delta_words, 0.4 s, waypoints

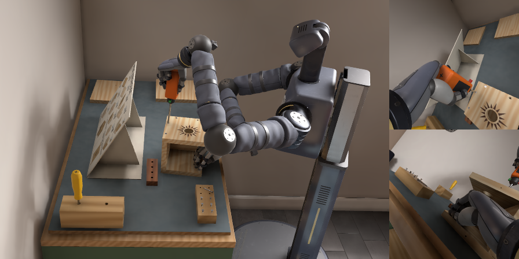R 104 1054 1341, -58 66 -48, -50 -75 -43, 0, tips 14 53 121, 22 57 126, 3 56 127, -12 51 122, -28 49 109. L -24 771 1420, -7 100 -1, 78 4 -62, 33, tips 31 -22 123, 21 -73 125, 5 -66 123, -10 -43 56, -22 -42 51. Base. Camera 1093, 4 55 83, 100 -8 0

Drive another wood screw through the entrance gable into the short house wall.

R left 3 down 11 near 1 tipright 1t502498501i499494498m501492497r500497498l500500500 L left 3 down 1 near 1 tipnear 1 cw 1 tipright 1 close 14t489468490i499519495m500511496r500500500l501501501 B500500500
